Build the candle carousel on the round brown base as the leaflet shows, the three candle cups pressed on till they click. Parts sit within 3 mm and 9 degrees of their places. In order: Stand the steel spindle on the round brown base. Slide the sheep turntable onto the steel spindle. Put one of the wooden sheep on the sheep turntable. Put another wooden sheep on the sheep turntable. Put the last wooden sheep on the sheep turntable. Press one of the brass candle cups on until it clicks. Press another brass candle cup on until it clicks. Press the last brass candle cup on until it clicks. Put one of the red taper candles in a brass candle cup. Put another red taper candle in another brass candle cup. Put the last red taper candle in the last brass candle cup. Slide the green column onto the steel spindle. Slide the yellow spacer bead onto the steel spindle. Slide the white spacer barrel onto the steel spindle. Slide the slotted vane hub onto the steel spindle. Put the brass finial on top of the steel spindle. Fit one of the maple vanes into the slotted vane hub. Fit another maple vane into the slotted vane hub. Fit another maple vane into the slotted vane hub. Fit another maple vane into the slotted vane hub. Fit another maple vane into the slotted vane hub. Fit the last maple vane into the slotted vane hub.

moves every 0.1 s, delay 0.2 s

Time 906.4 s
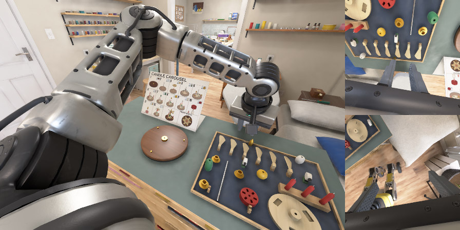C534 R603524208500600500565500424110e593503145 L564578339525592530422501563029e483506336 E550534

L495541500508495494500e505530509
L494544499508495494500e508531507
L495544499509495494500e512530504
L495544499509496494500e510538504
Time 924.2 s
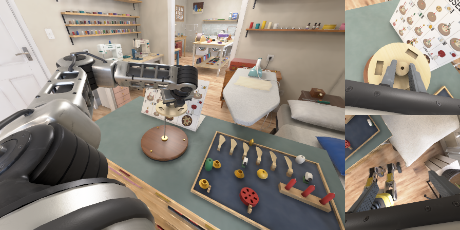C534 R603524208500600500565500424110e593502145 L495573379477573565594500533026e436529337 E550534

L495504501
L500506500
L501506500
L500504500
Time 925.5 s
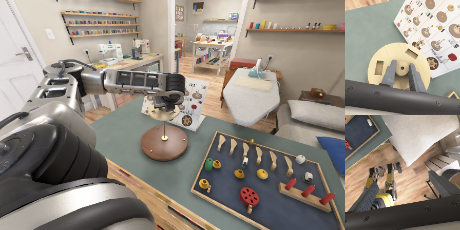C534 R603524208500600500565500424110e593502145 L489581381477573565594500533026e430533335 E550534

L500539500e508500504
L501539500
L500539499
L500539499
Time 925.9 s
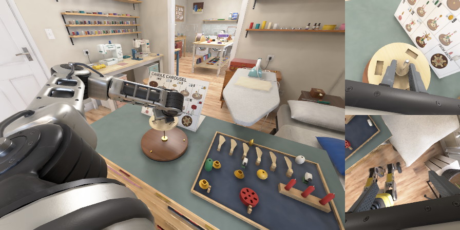C534 R603524208500600500565500424110e593503145 L488598382477572565594500533026e434534337 E550534

L500539500
L501538500
L500532499
L500523499
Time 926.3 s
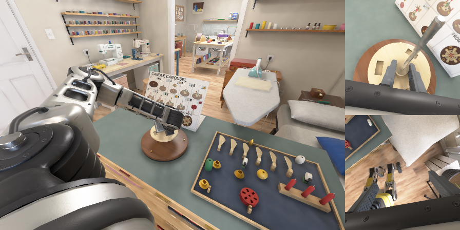C534 R603524208500600500565500424110e593503145 L488615382477572565594500533026e440537339 E550534

L500512500
hold
hold
L500500499500500500500
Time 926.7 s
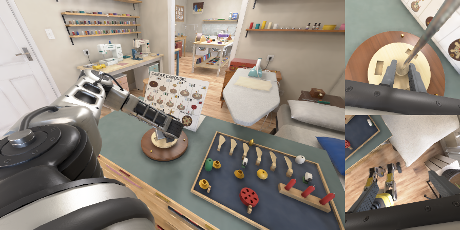C534 R603524208500600500565500424110e593503145 L488621382477572565594500533026e443539341 E550534

hold
hold
hold
L500500500500500500515
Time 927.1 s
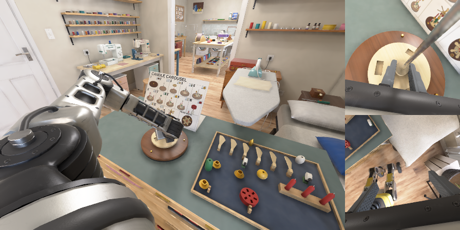C534 R603524208500600500565500424110e593503145 L489621381477572565594500533026e443539340 E550534

hold
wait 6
L499500501
hold
hold
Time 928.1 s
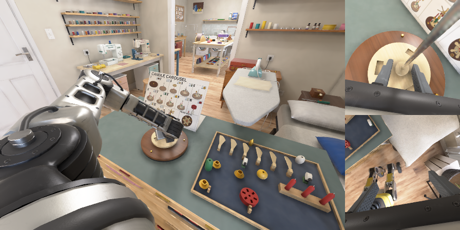C534 R603524208500600500565500424110e593503145 L489621381477572565594500533041e443539340 E550534

hold
L504496489
L509492478
L517490475500503500500
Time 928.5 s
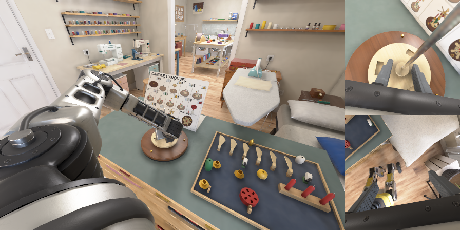C534 R603524208500600500565500424110e593503145 L488621381477572565594500533041e443539340 E550534

L525492476500505500500
L537496480499509500500
L547500483499513500497
L553500485500515500500
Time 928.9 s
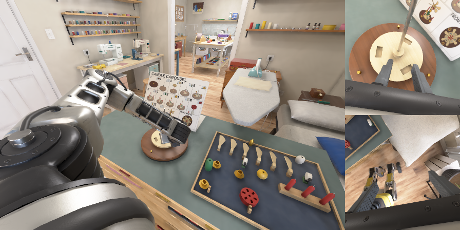C534 R603524208500600500565500424110e593503145 L500617370483573567597500526041e449539342 E550534

L553500485500515500500
L553500484499515500500
L553500484499515500500
L553500484499515500500
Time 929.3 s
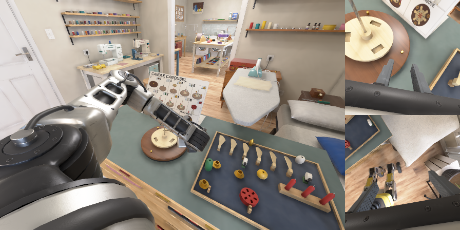C534 R603524208500600500565500424110e593503145 L520617364495573569600500507038e461540344 E550534

L553500484499515500500
L552500484500515500500e535499495
L552500484500515499500e535499493
L553500483499515499500
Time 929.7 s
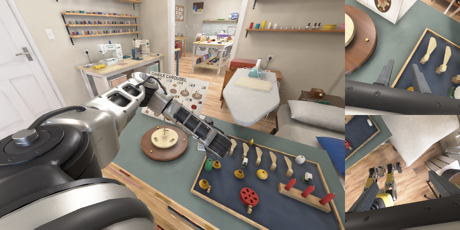C534 R603524208500600500565500424110e593503145 L545618357512573567598501482038e480542343 E550534

L553500483499515500500
L552500483499515500500
L549500484500515500500
L539503487500512500500
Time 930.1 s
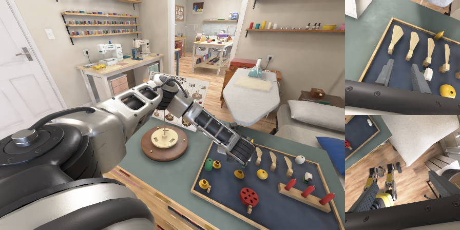C534 R603524208500600500565500424110e593503145 L568618350526574562592500461038e495543339 E550534

L527507491500508500500
L513506496
L504502499500502499500
hold
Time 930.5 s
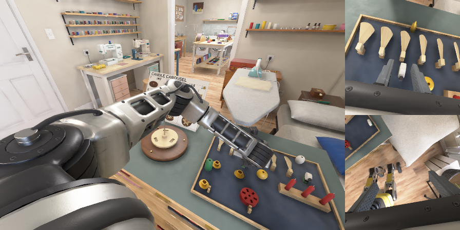C534 R603524208500600500565500424110e593503145 L581620346533574558586501449038e502545335 E550534

hold
L500509500499500500488
L500517501
L500519501
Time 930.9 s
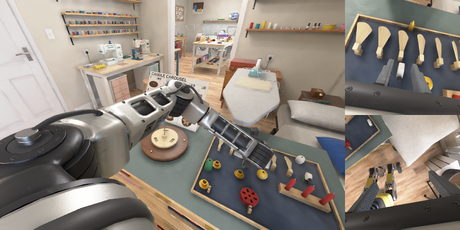C534 R603524208500600500565500424110e593503145 L581621346535574557586500448027e502545335 E550534

L500514500
L500508499
hold
hold
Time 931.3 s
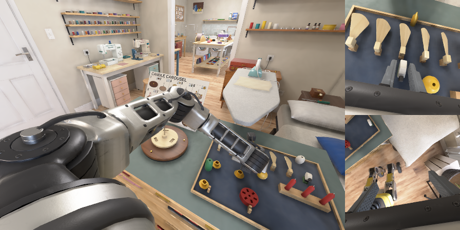C534 R603524208500600500565500424110e593503145 L581627346535575557586500448026e503549334 E550534

L500500500500500500474
hold
hold
hold
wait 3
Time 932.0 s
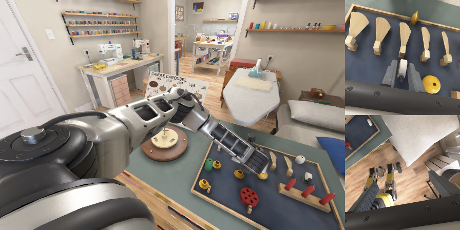C534 R603524208500600500565500424110e593503145 L581627346535575557586500448013e503549334 E550534

hold
L496487502500498500500e499489503
L490475504500497500500
L475475508500493500500
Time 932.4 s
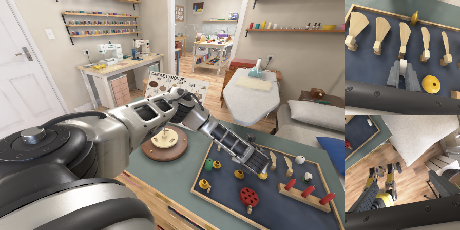C534 R603524208500600500565500424110e593503145 L580625346534574558586500449013e503548334 E550534

L460482512500489501500
L453488516500487500500
L450492516500486500500
L449494516500485500500
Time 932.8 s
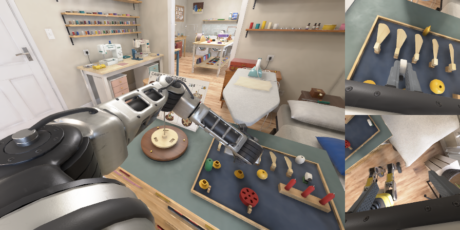C534 R603524208500600500565500424110e593503145 L566617351526575561592500462013e492542340 E550534

L449494516500485501500
L449494516500486501500e467492507
L449494515500486500500
L448494513500486500500
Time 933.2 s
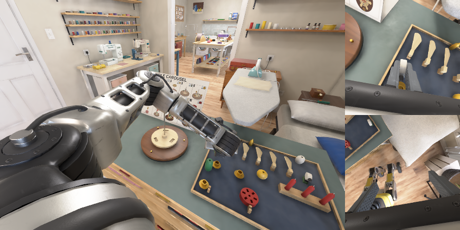C534 R603524208500600500565500424110e593503145 L543614358512575565598500482013e477539344 E550534

L447494511500486501500
L448494509500486501500
L448494507500486500500
L447494506500486500500
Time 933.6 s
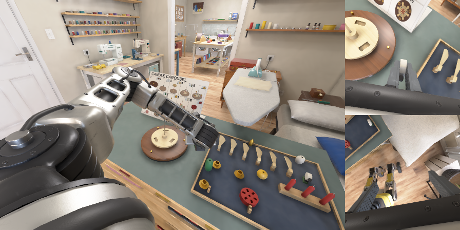C534 R603524208500600500565500424110e593503145 L521611362498575566600500503013e460538344 E550534

L447494505500486500500
L448495506500486501500
L449497509500486501500
L452503516500486500500
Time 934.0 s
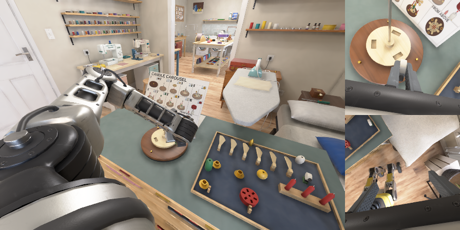C534 R603524208500600500565500424110e593503145 L498609364485575565597500523013e442537340 E550534

L458510522500487500500
L469514525500490501500
L480514523500493501500
L491509514
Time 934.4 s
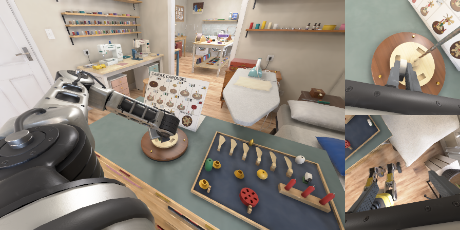C534 R603524208500600500565500424110e593503145 L480612372473575561591500541013e431538335 E550534

hold
hold
hold
hold
L501501500500500505500
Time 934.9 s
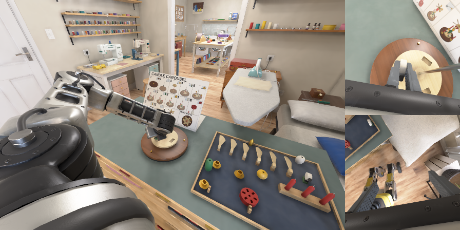C534 R603524208500600500565500424110e593503145 L478614376471575560590501543013e431538335 E550534

L501502500501500511500e521498511
L501502500502500515500
L501502501502500517500
L501503500501500516500
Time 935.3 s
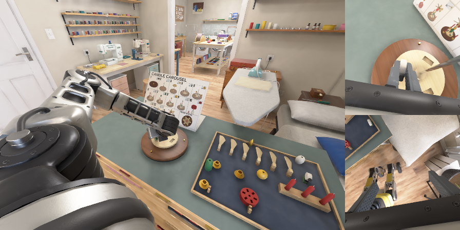C534 R603524208500600500565500424110e593503145 L478615376462569561590512543013e439538339 E550534

L501502500501500513500
L500503500
L500504500
L501503498500500500500
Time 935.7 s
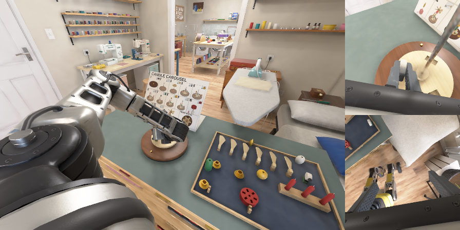C534 R603524208500600500565500424110e593503145 L479616376450561562586528543013e447539342 E550534

L502502497501500499500
L502501497503501493500
L501500498505502486500
L498500499506501483500e472502491
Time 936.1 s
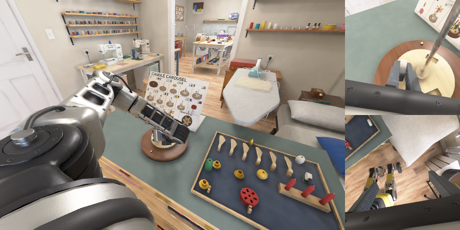C534 R603524208500600500565500424110e593503145 L479617375452561563587523543013e448540342 E550534

L497501500504501483500
L496503501496501486500
L497504502489500490500
L499504502491500495500
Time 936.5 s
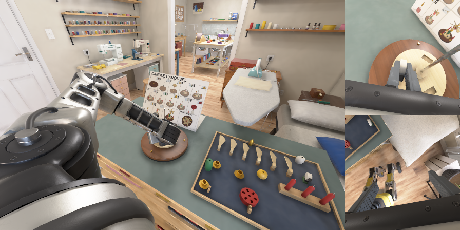C534 R603524208500600500565500424110e593503145 L478618375468568566590501543013e436540337 E550534

L500503502
L500501501499500500500
hold
hold
